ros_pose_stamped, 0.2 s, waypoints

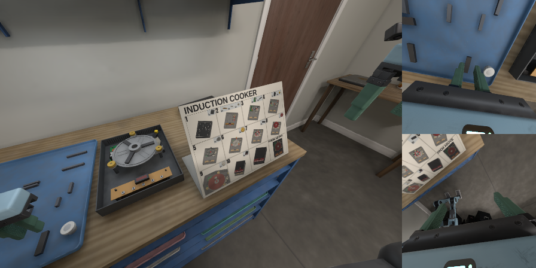R 402 -420 1155, 0 0 -100, 0 -100 0, 110. L 350 387 922, 0 1 -100, 32 -95 -1, 23. Base. Camera 203 -11 1305, 75 -10 -65, -13 -99 0
right_pose: {position: {x: 0.4022, y: -0.4200, z: 1.1546}, orientation: {x: -1.000, y: 0.000, z: 0.000, w: 0.000}}
right_gripper: {position: 0.1100}
left_pose: {position: {x: 0.3500, y: 0.3872, z: 0.9222}, orientation: {x: -0.987, y: -0.160, z: 0.000, w: 0.004}}
left_gripper: {position: 0.0229}
base: {forward: 0.0000, left: 0.0000, turn_left: 0.000}

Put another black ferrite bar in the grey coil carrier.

right_pose: {position: {x: 0.4020, y: -0.4201, z: 1.1548}, orientation: {x: -1.000, y: 0.000, z: 0.000, w: 0.000}}
left_pose: {position: {x: 0.3501, y: 0.3880, z: 0.9215}, orientation: {x: -0.987, y: -0.160, z: 0.000, w: 0.004}}
